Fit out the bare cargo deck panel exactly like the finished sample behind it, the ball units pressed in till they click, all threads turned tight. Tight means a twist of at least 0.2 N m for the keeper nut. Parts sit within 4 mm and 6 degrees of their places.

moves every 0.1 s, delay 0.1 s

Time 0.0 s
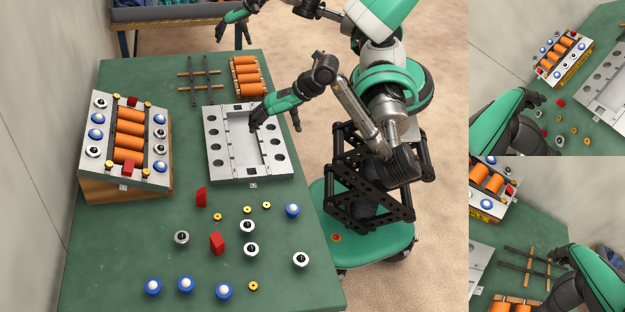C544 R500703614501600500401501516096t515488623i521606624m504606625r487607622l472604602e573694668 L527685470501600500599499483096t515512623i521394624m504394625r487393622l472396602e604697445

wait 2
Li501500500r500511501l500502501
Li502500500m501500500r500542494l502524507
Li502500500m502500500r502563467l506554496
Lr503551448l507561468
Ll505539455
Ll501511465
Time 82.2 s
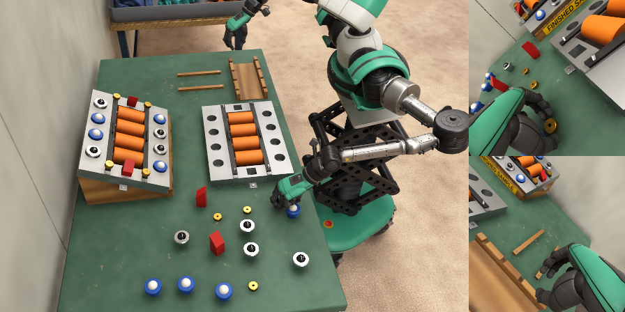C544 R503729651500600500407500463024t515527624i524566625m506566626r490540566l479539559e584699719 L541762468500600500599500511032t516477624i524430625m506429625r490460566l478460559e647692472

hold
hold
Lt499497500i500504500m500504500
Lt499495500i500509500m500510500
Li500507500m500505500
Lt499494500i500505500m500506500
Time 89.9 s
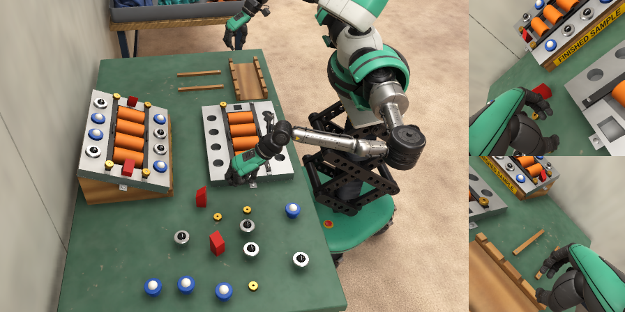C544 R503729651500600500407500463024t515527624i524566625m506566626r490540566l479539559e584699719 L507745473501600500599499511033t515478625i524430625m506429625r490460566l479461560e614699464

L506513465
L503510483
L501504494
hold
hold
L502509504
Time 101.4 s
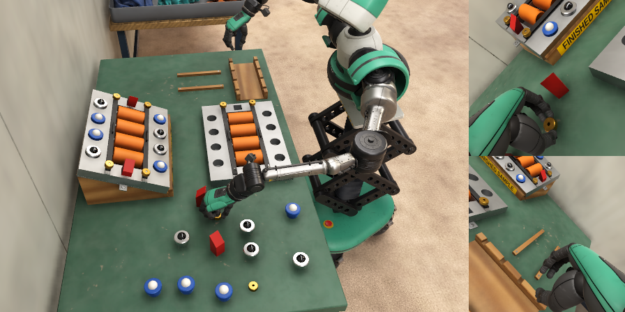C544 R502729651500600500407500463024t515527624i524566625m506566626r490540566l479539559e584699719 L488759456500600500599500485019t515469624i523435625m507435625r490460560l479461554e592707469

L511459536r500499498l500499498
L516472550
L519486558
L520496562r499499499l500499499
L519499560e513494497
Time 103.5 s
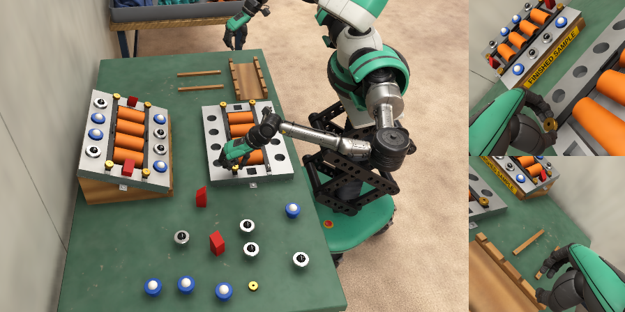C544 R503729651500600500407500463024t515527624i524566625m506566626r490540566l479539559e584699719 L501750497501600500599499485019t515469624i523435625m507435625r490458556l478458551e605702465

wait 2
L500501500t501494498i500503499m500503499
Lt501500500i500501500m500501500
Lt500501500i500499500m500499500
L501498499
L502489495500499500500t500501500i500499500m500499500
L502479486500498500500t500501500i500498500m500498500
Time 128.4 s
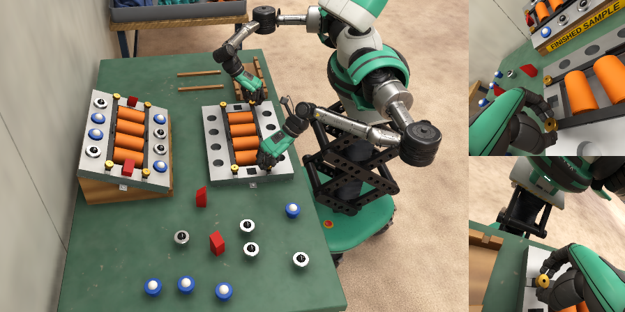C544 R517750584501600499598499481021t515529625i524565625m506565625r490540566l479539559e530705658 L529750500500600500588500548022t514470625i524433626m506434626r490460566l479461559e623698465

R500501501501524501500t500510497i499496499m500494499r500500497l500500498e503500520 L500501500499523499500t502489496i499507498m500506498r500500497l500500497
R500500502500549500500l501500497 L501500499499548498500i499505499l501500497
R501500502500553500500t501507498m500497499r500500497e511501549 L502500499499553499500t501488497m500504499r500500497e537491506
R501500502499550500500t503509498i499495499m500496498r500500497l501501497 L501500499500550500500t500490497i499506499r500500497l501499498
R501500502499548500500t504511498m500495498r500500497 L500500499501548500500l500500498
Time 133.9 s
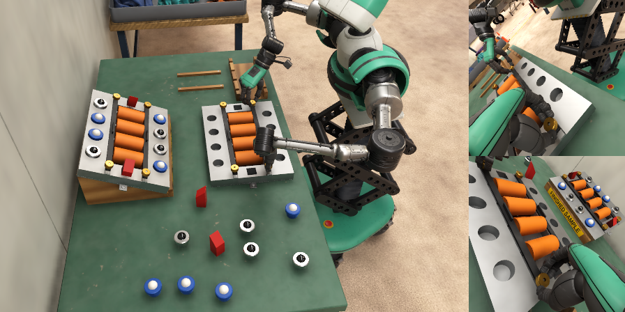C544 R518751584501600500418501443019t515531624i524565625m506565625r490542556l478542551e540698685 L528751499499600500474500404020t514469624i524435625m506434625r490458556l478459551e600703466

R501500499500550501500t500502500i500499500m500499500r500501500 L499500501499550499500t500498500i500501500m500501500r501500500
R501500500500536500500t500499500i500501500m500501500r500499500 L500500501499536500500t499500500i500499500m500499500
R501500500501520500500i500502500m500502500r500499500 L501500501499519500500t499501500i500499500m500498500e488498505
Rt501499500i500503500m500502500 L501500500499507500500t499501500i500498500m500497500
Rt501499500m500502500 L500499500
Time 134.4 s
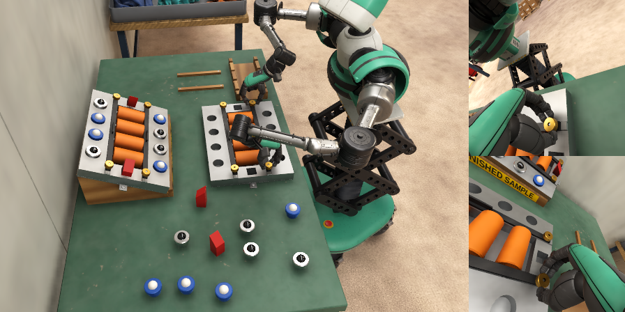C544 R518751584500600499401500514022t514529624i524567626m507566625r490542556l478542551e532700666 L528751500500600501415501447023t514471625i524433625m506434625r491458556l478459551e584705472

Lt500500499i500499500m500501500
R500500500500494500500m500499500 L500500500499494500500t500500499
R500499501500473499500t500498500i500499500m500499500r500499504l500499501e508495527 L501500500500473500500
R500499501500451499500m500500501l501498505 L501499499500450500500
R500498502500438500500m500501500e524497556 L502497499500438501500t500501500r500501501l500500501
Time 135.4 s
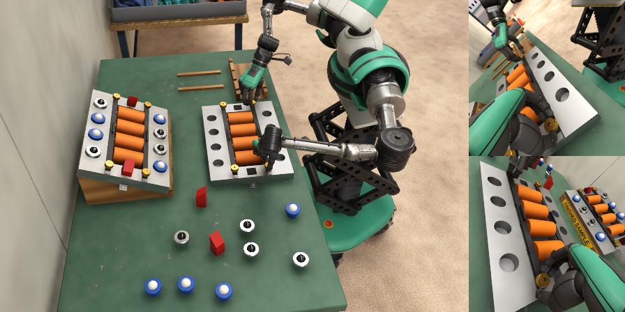C544 R518750584500600501446501416026t515526624i524568626m507568625r490541564l478540557e542697689 L529750500500600499513499401025t514472624i524432625m506433625r491459557l478459552e610701465

R499498500499452500500l500500502 L501499500501452501500
R499500500499453500500r500499501l501500501 L501500500501453501500
R499500500500453500500t500499500 L501500501501453501500e531492504
R499500499500452500500 L501500501500453501500
R500499499500453500500 L501498501500453501500i500501500
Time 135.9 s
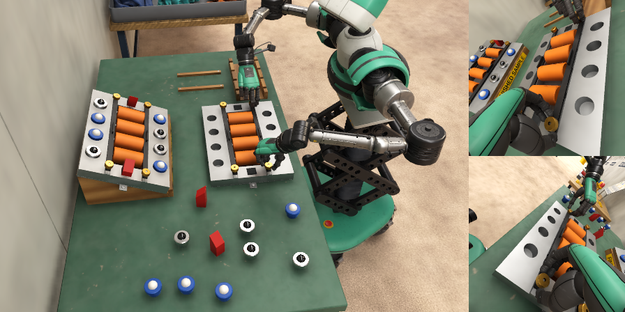C544 R518750585500600500526500403027t515526624i524568626m507568625r490540566l479540559e540703684 L529751500501600500582499443025t514472624i524432625m506433625r491459557l478459552e629696466

R500500499500454500500 L501500501501454500500
R499500499500453500500t500504500i500495500m500496500l500500501 L500500501501453501500t501497501m500500501r499501509l501502508
R499500499501450500500t500505500i500494500 L499500501500450501500
R500501499501449500500i500494500m500495500e488496453 L499500501500448501500t501496500
R500501499501455501500t500502500i499500499m500501500 L499500501500454501500t501499499i500502499m500502499
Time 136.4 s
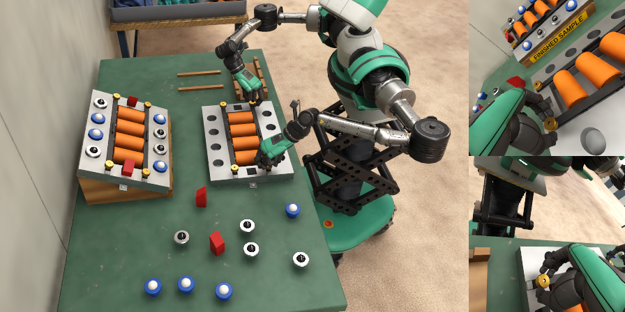C544 R517750584500600499589499455022t515528624i524565626m506566625r490540566l479539559e532706665 L529751500501600500598499522024t514471625i524432626m506432626r490460564l479461558e629695466

R500501500501467501500t501504499i499497499m500499499 L499501501500466500500t501494498i499505499m500505498r500500499l500500499
R499501501500501501500t501509498i499495499m500497499r500501498l500500498 L499500500500500500500t501490497i499506499m500506498r500500497l500500497
R500501501500536500500t500510497i499493498m500495498r500500497l501500497e505502531 L500500499500536499500t501488497m500506498l501500497
R501500502500553500500t500507498i499493498m500496499r500500497 L502500499499552499500t502488497m500504499r500500497
R500500501500552500500t501508498r500500497l501501497 L501500499499552500500r500500497l501499498e531490506
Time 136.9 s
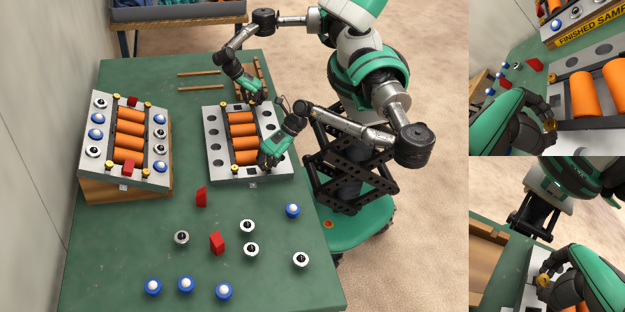C544 R517751584500600500597500477020t515530624i524564626m507565625r490541564l479540558e531706659 L529751500500600500590499544020t515469624i523435625m506435625r490460564l479461557e624697465

R500500501499549500500t503510497m499495498r500500497e514500545 L500500499500549500500t500490497i499506498m500505498l500500498
R500500501499548500500l500500498 L500500499500547500500r500500497l500500498
R500500501499547500500r500500497l500500498 L500500499500546500500t499491497l500500498
R500500501499547500500i499493498l500500498e517491535 L500500499501547500500r500499497l500499498
R500500501499549501500r500501497l500501498 L499500499501549500500
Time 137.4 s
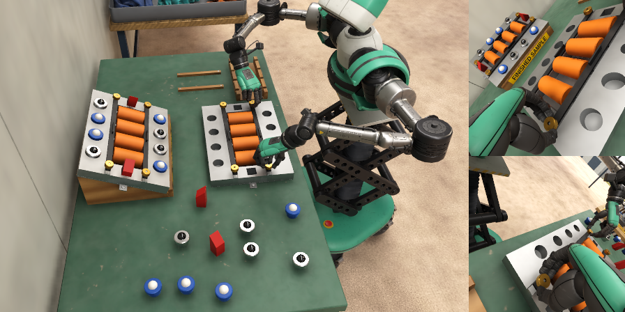C544 R518751584500600501546501411019t514530624i524564625m506565625r490540560l479540554e537705680 L529751500500600499593499462019t516468624i523434625m506434625r490460560l479460554e631694466

R500500501499550501500 L499500499500550500500i500506499r500499498l500499498
R501500501499549500500 L499499500500549500500
R501500501499549500500r500501499l500501498 L499499500500548499500
R501500501499549500500 L499500500500548499500r500499499l500499499
R501500501499551501500 L500500500500550500500e453511504
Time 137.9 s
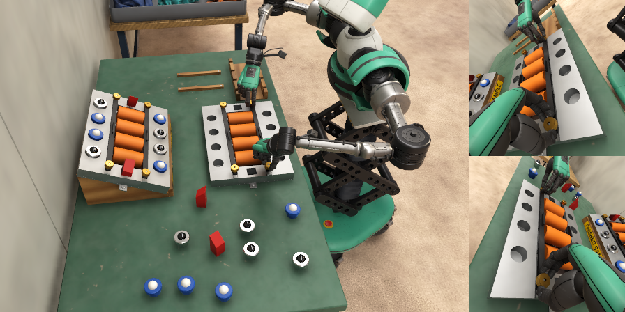C544 R518751584500600501465501406019t515531624i525564625m506565625r490541557l478541552e543699690 L529751499500600500533500406019t515468624i524434625m506434625r490459557l478459552e616700464

R501500500499553501500i498492498r499501499 L500499500500552500500
R501500500499557500500 L499500501499555500500i499505499r499499499
R501500500499560500500t501508498i498493498 L499500501499559500500t501491498i499504499e451505514
R501500500500554500500t500504499i499497499m500498499 L500499501499554499500t500496499i500502499m500502499r500499500
R501500500501542501500t500500499i501500500m500501500r501500500 L500499501499542499500t499500500i500499500m500499500r501501500
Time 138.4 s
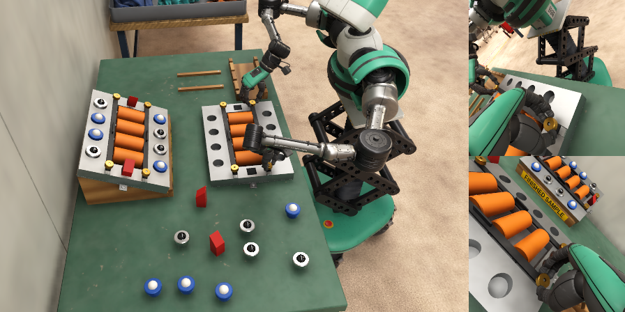C544 R518751584501600499403500474019t515531624i525564626m506564625r490542556l478542551e536699677 L528751500499600501443500418019t515469624i524435625m506435625r490457556l478458551e592705468

R501499500501508500500t500499500i500502500e497498490 L501499501499508500500t500501500i500499500m500498500
R500499501501469500500t500499500i500502500m500502500 L501499500499469500500t500501500i500498500m500498500
R500498502501444500500i500502500m500502500 L502498499500444500500
R501498503501437500500e525499553 L502498499500437500500m500499500
R500498501500439500500i500501500m500500501r500499501l500500501e523494542 L502498499501439500500m500501500
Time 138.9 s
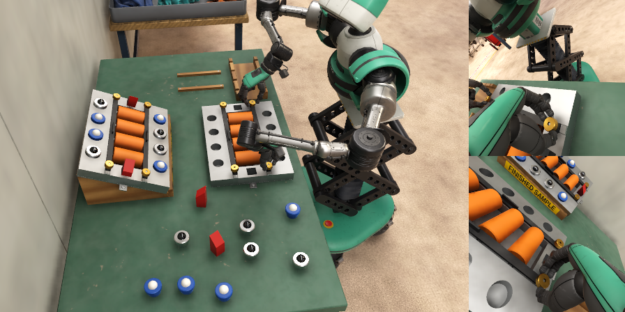C544 R518751584501600501405501469023t515528624i525566626m506567625r491542556l478542551e536699678 L528751500500600500448500415024t514471624i524432625m506432625r491458556l478458551e593705468

R499498500499445500500m500499500 L502499500501445501500m500501500
R499498500499449500500 L501499500501449501500
R499498501499451500500 L501499500501451501500
R499499500498451500500 L501499500501451501500
R499499500499452499500 L501499500501452501500i500501500e538490503
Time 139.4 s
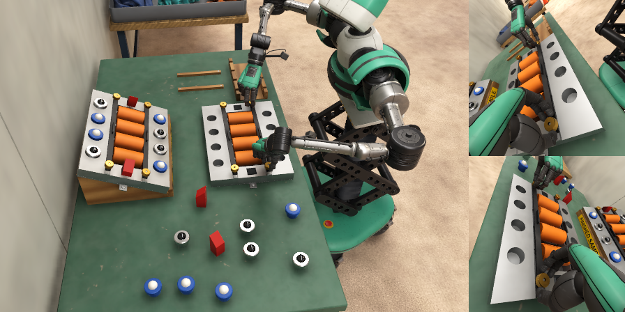C544 R518750585500600502471502404024t515528624i525568626m506567625r491541557l478542551e543699690 L529751499501600499539499408024t515471624i524432625m506432625r491458556l478458551e617699464

R499499499500452499500 L501499501501452501500
R499499499500453500500 L501499501500452501500
R500499499499453500500 L501499501500453501500e517494504
R500500500500454500500 L501500502501454501500
R500500499500454500500t500500501i499497500m501501501r499499509l501497508 L500500501501454501500i499500500m500499500r499501510l501503509
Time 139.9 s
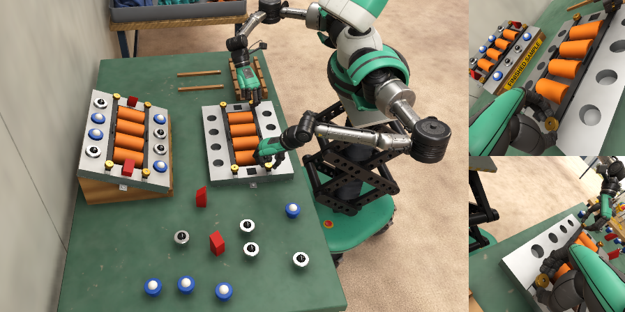C544 R517750584500600500551500414024t515528624i525568626m506567625r491541557l478542551e537705679 L529751500501600499594499467023t515471624i525432625m506432625r491458556l478458551e631695466

R500501499500452500500t500503501i499494500e486499457 L500500501500451500500t500497500
R500500499500449500500i499494500 L499500501500448501500
R499500499501452501500t500502500i500498500 L499500500500451501500t500497500l500500502
R500501499501459501500t500504499i499497499m500497499 L499501500500459501500t501499500i500501500m500501500
R500502500501485501500t500509497i499495498m499495498r500500498l500501498 L499501500500485500500t502495498i500504499m500503499r500500498l500500498
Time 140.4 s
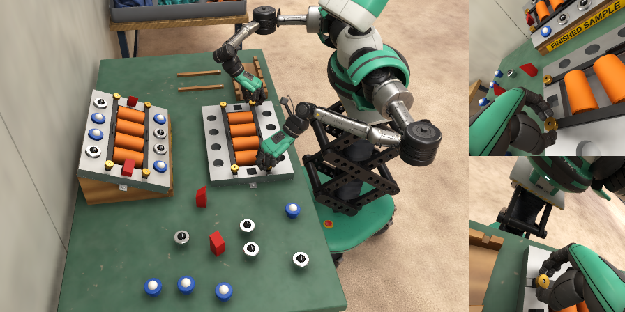C544 R518750584500600499598499480022t515529625i524564626m507568626r490540566l479539559e531706658 L529751500500600500588500548023t514469624i524432625m506432625r490459566l479461560e623697465

R500502501501523501500t500512496i499493498m499494498r500500497l501500497e503500520 L499501500500523499500t502490497i499506499m500505499r500500497l501500497
R500501502500549501500t500509497i499494498m500497499l501500497 L501500499499548499500e540488505
R500500502500553500500t501510497m500496499r500500497l501501498 L501499498499553500500r500500497l501499497
R500501501499550500500i499494498r500500497l501500498e513501545 L500500498500550500500i500505499m500504499r500500497
R500500501499548500500t504510498l500500498 L500500498500548500500t499492498l500500498
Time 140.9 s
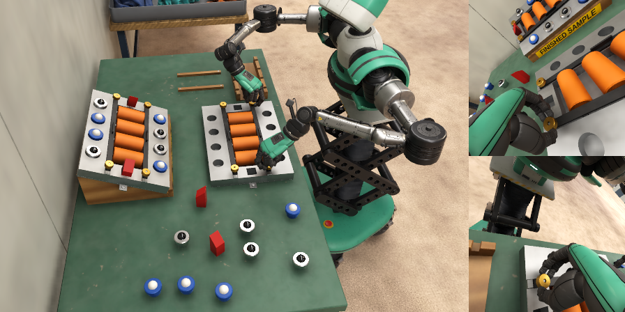C544 R518751584500600500586500449019t513530624i524563625m506565625r490540563l479540556e532706666 L529751501501600499599499516020t516468624i523433625m506433625r490460563l479461557e629696466

R500500501499547500500r500500497l500500498 L500499498500547500500r500499497l500500498
R500500501499546500500e516492535 L499499498501547500500
R500500501500547500500r500501497l500501498 L499500499501548500500m500505498r500499497l500499498
R501501501500549501500 L499499499501549500500
R501501501499549501500 L499499499500549500500
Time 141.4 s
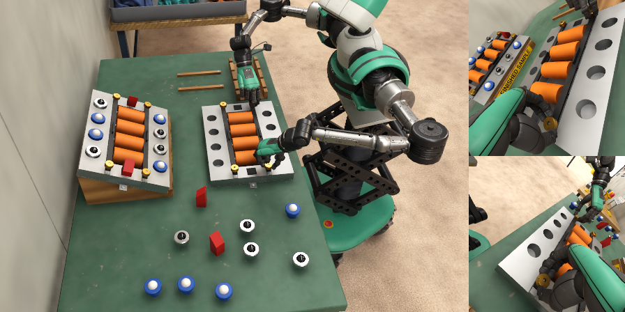C544 R518751584500600501522501402019t514531624i525564625m506565625r490540559l479540553e540703685 L529751500501600499579499439020t516468624i524434625m506433625r490459559l479460553e628696466

R501500501499549501500i498493498r500501498l500501498 L499499500500548500500r500499498l500499498
R501500500499548500500 L499499500500547500500
R501501500500550500500 L499499500500550500500
R501501500500553501500r500502499 L499499501500553500500e451510506
R501500500500557501500 L499500501500556499500
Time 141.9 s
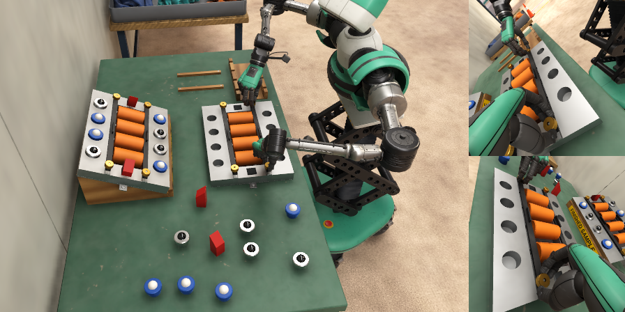C544 R518751584501600500441501419019t514531624i524564625m506565625r490542556l478542551e542699689 L529751499499600500506500400020t515468624i524434625m506433625r490458556l478459551e609702465

R501500500500560501500 L499499501499560499500
R501500500500557501500t501505499i499496499m500498499r499500500 L499499501499557500500t500495498i499502499m500502499
R501500500500547501500t500501500i500499500m500499500r500499500e483502455 L500499502499546500500t500499500i500499500m500501500e468501512
R501500500500532500500t500499500i500501500m500501500 L500499502499531500500t500501500m500499500
R501500500500515500500t500499500i500502500m500502500 L500499501499515500500t500501500i500498500m500498500
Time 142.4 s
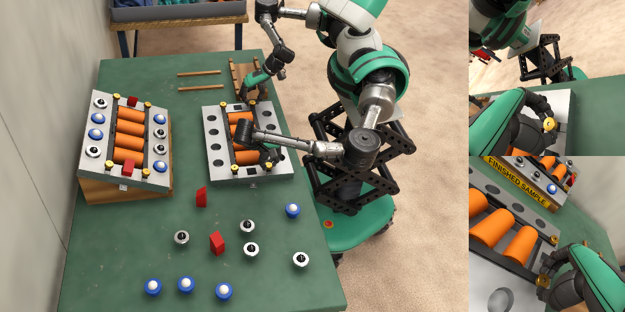C544 R518751584500600500400500502020t514530624i524565625m506565625r490543556l478542551e533700669 L528751500500600501422500437021t515469624i524434625m506434625r490458556l478459551e587706471

Rt500498500i500502500m500503500 Lt499501500m500497500
Ri500502500 Lm500498500
R500500500m500501500 Lm500501500
Rm500499500
Rt501498500m500499500r500499502l501498502 Li500501500
R500500500i499500500r500498506l501498505 Lt500502500r500501502l500501501
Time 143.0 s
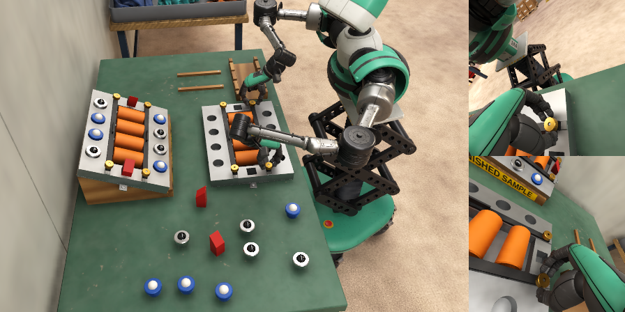C544 R518751584500600500401500515025t514528624i525568626m506568625r490542556l478541551e532700665 L528751500500600501415500448024t515471624i524432625m506433625r490458556l478459551e584705472

Rr500499505l500499504 Lr500501504l500501503
R500500500m500501500r500499503l500499506 Lt500502500i500499500l501503504
Rr499501504 Lm500499500r500501506l501501505
Rl501500504
R500500500500498500500r500501503 L501500500500497500500r500501504l500500503
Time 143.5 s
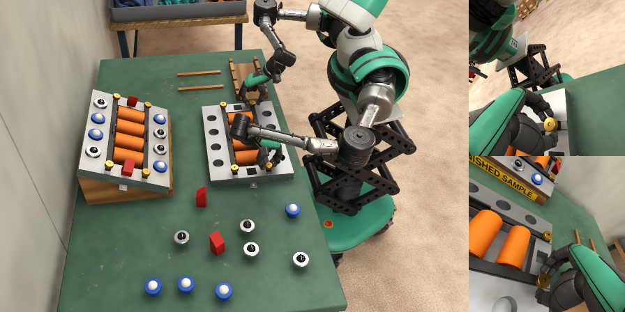C544 R518751584500600500401500515027t515526624i524568626m506568625r490541563l478539558e532700665 L528751500500600500415500448027t515474624i524432625m506432625r490460562l479461556e584705472

R500499501500478500500r500500502 L501499500500478500500r500500502
R500499501501454500500e515495544 L501499499500455500500r500500502l500500502
R500498502501440500500r500499501 L502498499500440500500
R501497502500437500500 L502497499501437500500t500501500
R500497501499441500500e523495540 L502497499501441501500
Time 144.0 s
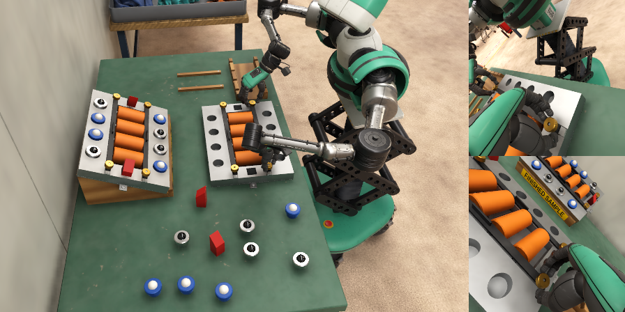C544 R518751584501600501411501454027t515526624i524568626m506568625r490541566l479539560e536699679 L528751500500600499462499408027t515473624i524432625m506432625r490460566l478461559e594705468

R499498500499446500500 L501499500501446501500
R498498500499450500500 L501499500501450501500
R499499500499451500500 L501500500501452500500
R498499500499452500500 L501499500501452501500
R499500500499452500500 L501500501500452501500e537491503
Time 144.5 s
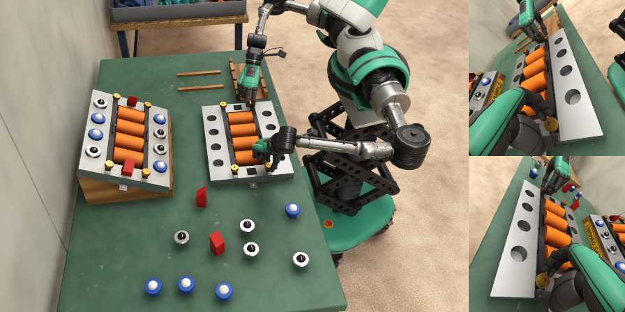C544 R518750584500600501482501402027t515526624i524568626m506568625r490540566l479539560e543699690 L529750500501600500550499413028t514474624i524432625m506432625r490460566l478461559e618699464

R499500500500452500500 L501500501500453501500
R499499499500452500500 L501499501501453501500i500501500
R499499499500453500500 L501499501501453501500
R500499499500454500500 L500499501501454501500
R500500499500454500500t500503500i500496500m500497500 L499500501500454500500t501497500i500499500m500502500
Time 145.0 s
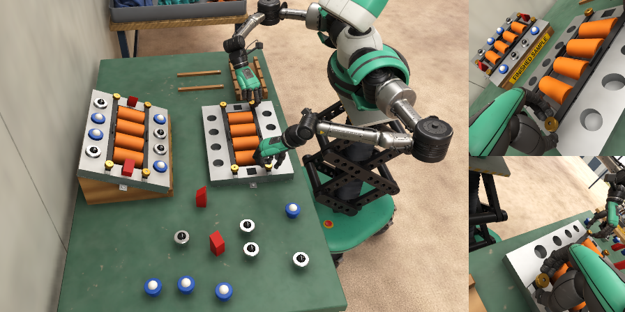C544 R517750584500600500560500420027t515526624i524568626m506568625r490540566l479539560e537705678 L529750500500600500598500478028t514474624i524432625m506432625r490460566l478461559e632695466

R500500499501451500500t500505500i500494500m500495500e486499456 L499500501500451500500t501495500m500504500
R499501499501449500500t500505500i500494500 L499501501500448501500
R499501499501453500500t500504500i500499500m501500500 L499501500500452501500t500496500m500499500
R500502500501462500500t500503499i499496499m500499499e496495468 L499501500500461501500t500501500m500501500
R500501501501493501500t500507498i499494498m500497499r500500498l500500498 L500500501500492500500t500496499i499502500m500502500
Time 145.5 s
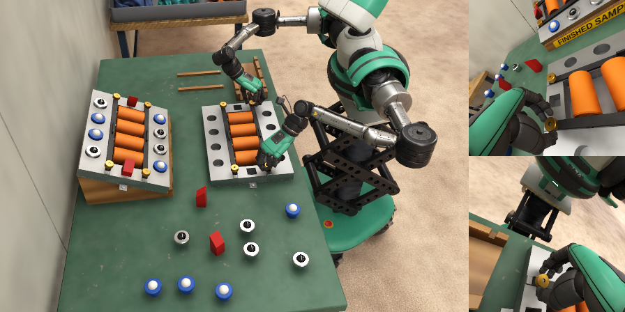C544 R517750584501600499600499490021t515529625i524565626m506565625r490540566l479539560e530706657 L529751500500600500583500556024t515470625i524431625m506433625r490460566l478461559e622698465

R500501501500531501500t500511496i499492497m500495498r500500497 L501501500500530499500t501491497i499504499m500505498r500500497l501500498
R500501502500552501500l501500497e508504546 L502500499499551498500t501488497i499505499m500505498e543487505
R500500501499553500500m500495498r500500497 L501499498499553499500t500490497r500500497l501499497
R500500501499549500500t503510498r500500497l501500498 L500499499500550500500i500505499m500506498r500500497
R500500501499548500500i499494499l500500498e516497543 L499499499500547500500t499493498r500500497l500500498
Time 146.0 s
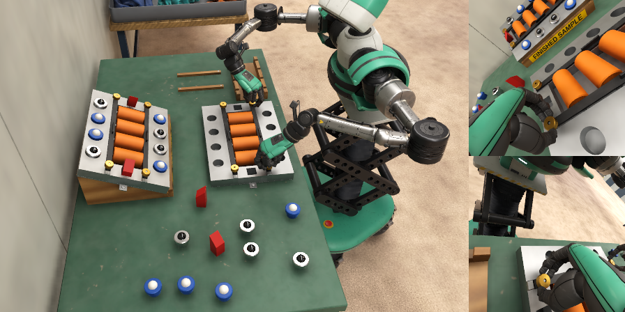C544 R518751584500600500580500440019t514530624i524564625m506565625r490540562l479539556e532706667 L529751500501600499600499504020t516468624i523432625m506434625r490460563l479460556e630696466

R500500501499547500500r500500497l500500498 L499499499500546500500r500500497l500500498
R500500501499547500500 L500499499501546500500r500500497l500500498
R500500501499548500500i498493498r500501497l500501498 L500499499501548500500
R500500501499549500500e515485526 L500499500500549500500t499492498i499504499r500499498l500499498
R500500501499549501500 L500499500500549500500
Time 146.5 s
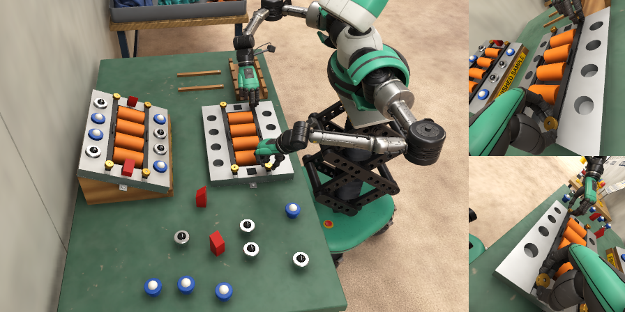C544 R518751584500600500509500400019t515531624i524564626m506565625r490541558l479540553e540704686 L529751500500600500571500430020t515468624i524433625m506434625r490460559l479460554e627696465

R501500501500548501500r500501498l500501498 L500499500500548500500
R501500501500548500500e500497500 L500499500500548500500r499499499l500499498
R501501501499551500500 L499499501499550500500
R501500500499554500500i499492498r499502499l500501499 L500499501499553500500e450510507
R500500500500557501500 L500499501499557500500r500499499
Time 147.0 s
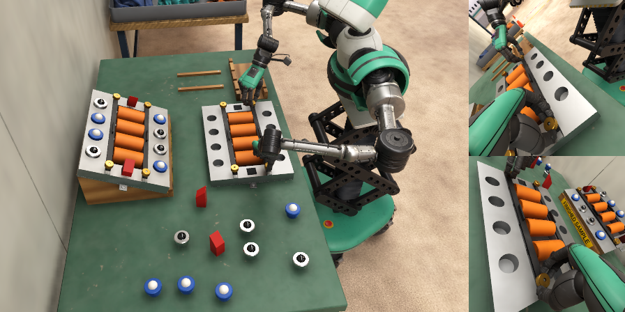C544 R518751584500600500431500428019t515531624i524565626m506565625r490542556l478541551e542699689 L528751499499600500493500400020t515468624i523434625m506435625r490458557l478458551e608702465

R500500500500561500500t502509498 L500499501499561500500e450505514
R501500500500556501500t501504499i499497499m500498499r500499500 L500499501499555499500t500496499i500501500m500502499
R501500500500544501500t500501500i500501500m500501500l500499500e484501457 L500499501499544499500t500499500i500499500m500499500r500501501
R501500500500514500500t500499500i500502500m500502500 L500499501499514500500t500501500i500499500
R500499501501477500500i500502500m500502500 L501498500499478500500t500501500i500498500m500498500e514496494
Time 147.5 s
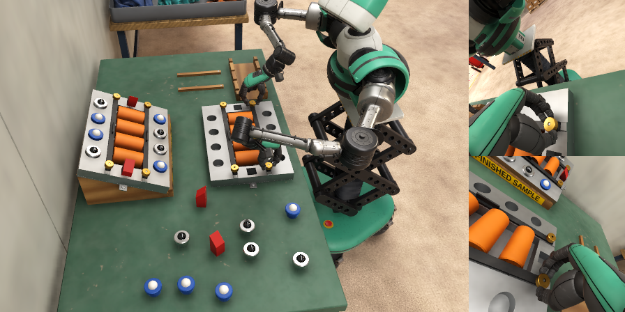C544 R518751584500600500400500508021t515529625i525565626m507565625r490542556l478542551e533700669 L528751500500600501418501442022t515470624i523433625m506434625r490458557l478458551e586705471

R500498502501452500500t500498500i500503500m500502500 L502498499499453500500
R500497502501444500500 L502497499500445500500
R500498501500443500500m500501500e523499543 L502498499501444500500i500501500
R500499500499443500500t500499500i499501500r500499504l501500503 L501499499501445500500i500502500m500501500
R500498500499446500500t500499500i499500500l501499503e514495522 L501500499501447501500i500503500
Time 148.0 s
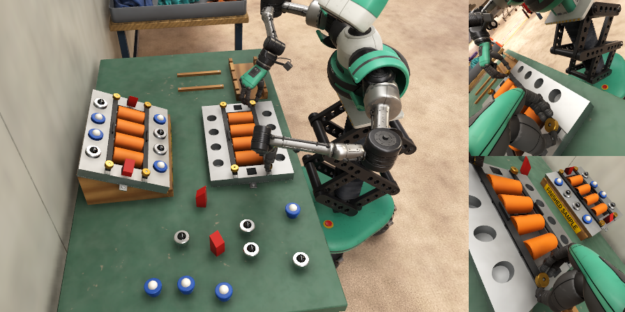C544 R518751584500600502426501433026t515527625i525568626m507568625r490542556l478541551e540699685 L528750500500600500485500401024t515471624i523432625m506432625r490459557l478458551e600703466

R499498500499449500500r500499507l501498506 L502500500501450501500t500501500i500502500l500500501
R498498500499451500500t500499500l500500503 L502500500501452501500
R498499500499451499500r500499504l500500503 L501499500500452501500
R499499499499451499500r500500502 L500500500500451501500
R500499499499451500500e486511475 L500499500501451501500
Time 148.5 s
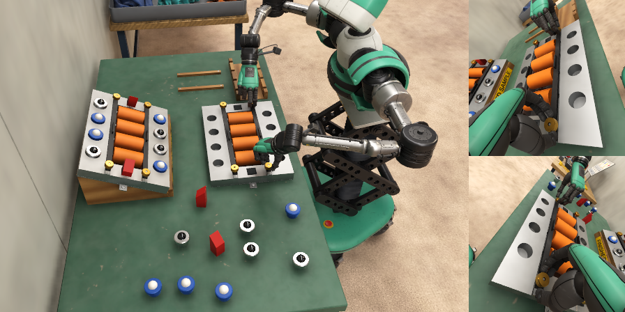C544 R518751585500600501505501400027t515526625i524569626m507568625r490540564l478540557e542700688 L529750500501600499565499424024t515472624i524433625m506433625r490459557l478458552e622698465

R500499499500451500500 L501500500501452501500e525494504
R500500499500452500500t500505500i500494500m500496501r500500502l501499502 L501499500500453501500t500495500i500499500m500505500r500501509l501503508
R500501499500452500500 L501501501500454501500m500500501
R499501499500454500500t500505500i500493500m500495500 L500501501501455501500t500499500i500501500m500500499
R499501499501460500500t500501499i500497499m500498499e488498462 L499501501501460501500t501497499i499504500m500502499r500500501l500500501
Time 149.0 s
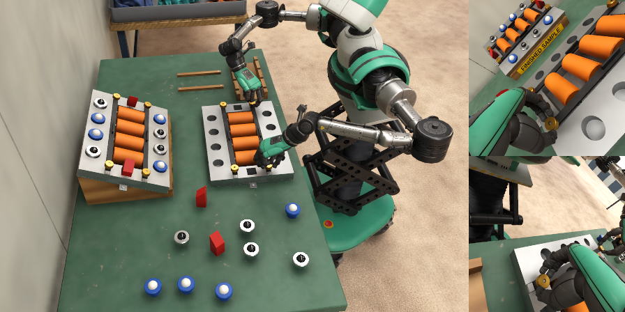C544 R518750584500600499578500437021t515529625i524565626m506566626r490540566l479539559e534705673 L529751500501600500600499496022t514469625i524432625m506433626r490460565l479461559e632695466

R500501500501472500500t500506498i499496498m500497498r500500499 L499500501500471501500t502493498i499506499m500505498r500500497l501499498
R500501501501502501500t500511497i499494498m500496498r500500497l500500497 L500500500499501500500t502490497
R500500502500532501500t500512497l501500497 L500500500499531499500r500500497l501499497
R500500502499547500500i499493498r500500497e513499543 L501500500500546499500t502490497i500505499m500504499r500500497
R500500501499549500500t502511497r500500497l501501498 L500500500500548500500t501490497i499507498l500500498
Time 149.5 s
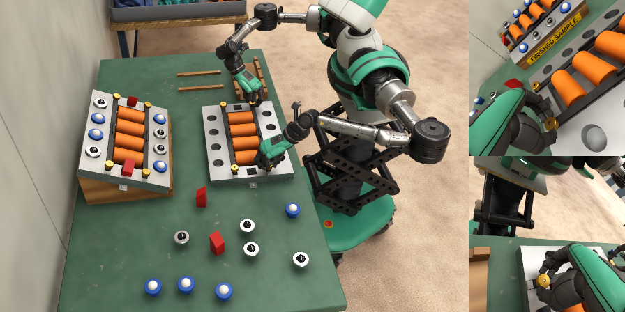C544 R517751584499600500580501439019t514530624i524564626m507565625r490540563l479539557e532705667 L529751500501600499600499499020t515468624i523433625m506435625r490460562l479460556e631695466

R500500501500549500500m500495498l500500498 L500500500500547500500r500500497l500500498
R500500501499549500500t503510497r500500497l500500498e518490536 L500500500500548500500l500500498
R500500501499550500500r500500497l500500498 L500499500500548500500r500499497l500499498
R501500501499549501500 L500499500500548500500
R501500501499548501500r500501497l500501498 L500500501500548500500t500491497r500499498l500499498
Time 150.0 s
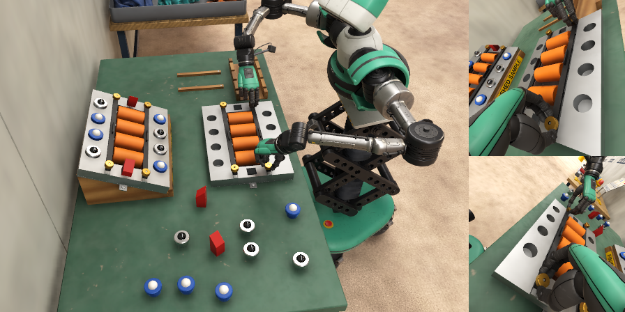C544 R518751584500600501507501400019t515531624i524564626m507565625r490540559l479540553e540701686 L529751499500600499567500426019t515468624i523433625m506435625r490459558l479459553e626696465

R501500501499548501500 L500500501500547499500
R501500501499548500500 L500499501500547499500
R501500500499549500500 L500499500499548500500r499499499l500499499
R501500500500553500500t502510498m499495499r499501499l500501499 L500499500499551500500e454508507
R501500500500556500500 L500499501499554500500
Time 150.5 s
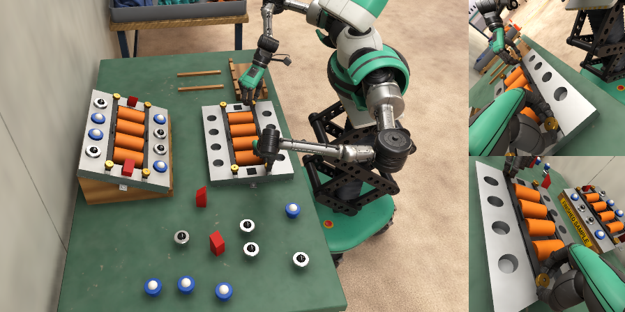C544 R518751584500600500430500428019t515531624i524564625m507565625r490541557l478540552e542697689 L528751499499600500490500401019t516468624i523434625m506435625r490458557l478458551e606703465

R501500499499557500500 L500499501499555500500i500505499m500505498r500499499
R501500499499553501500t501506498i499495499m500498499 L499500501499551499500t498494499i500503500m500503499
R500500500500543501500t501501500i500499500m501500500e485501457 L499500501499542499500t499499500i500499500m500501500r500500501
R500500501501530500500t501500500i500502500m500501500 L500499501499529500500t498501500i500498500m500499500r500501501
R500500501501515500500t501499500i500503500m500502500 L500499501499514500500t498501500i500498500m500498500
